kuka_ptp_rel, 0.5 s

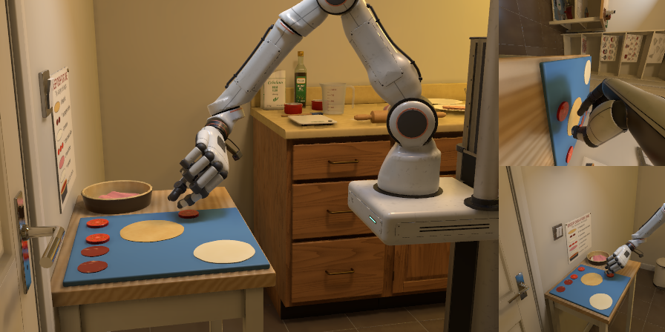R joints 22 26 116 -86 -76 -1, 634 11 62, 74 27 -61, -36 93 -3, 13, tips 21 42 177, 26 90 178, 6 62 106, -14 57 94, -30 55 85. Torso joints 507. Base. Camera 630 1332 451, -12 -97 -23, -99 13 -1

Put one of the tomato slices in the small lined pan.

PTP_REL {A1 1.16, A2 2.23, A3 2.60, A4 0.90, A5 0.35, A6 -5.55}
GRIP(12.8)
SET_index({index_x 1.3, index_y -0.8, index_z -0.1})
SET_middle({middle_x -1.2, middle_y 0.1, middle_z 0.3})
